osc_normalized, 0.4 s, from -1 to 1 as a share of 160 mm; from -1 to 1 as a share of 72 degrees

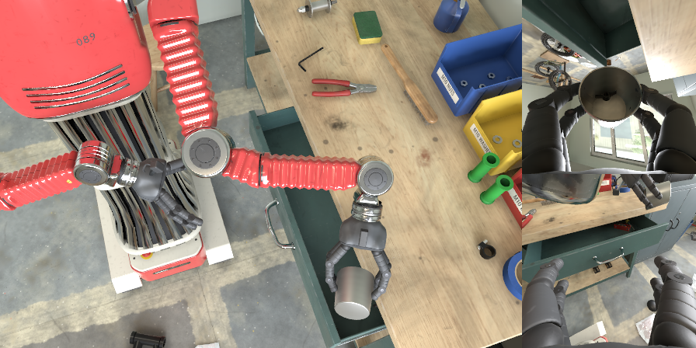R 352 184 960, 35 81 -47, 92 -40 -1, 126, tips 19 -74 146, 18 74 147, -18 74 147, -18 -74 147. L 655 438 964, 72 -35 -61, 50 86 10, 72, tips 18 45 147, 18 -43 146, -18 -40 147, -18 42 146. Camera 788 190 1929, -41 13 -90, 31 95 0

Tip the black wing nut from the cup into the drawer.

[0.000, 0.000, 0.000, 0.000, 0.000, 0.000, -1.00, 0.000, 0.000, 0.000, 0.000, 0.000, 0.000, 0.000, 0.000, 0.000, 0.000, 0.000, 0.000, -0.003, -0.014, -0.018, -0.129, -0.107, 0.062, 0.10, 0.000, 0.000, 0.000, 0.000, 0.000, 0.000, 0.000, 0.000, 0.000, 0.000, 0.000, 0.000]
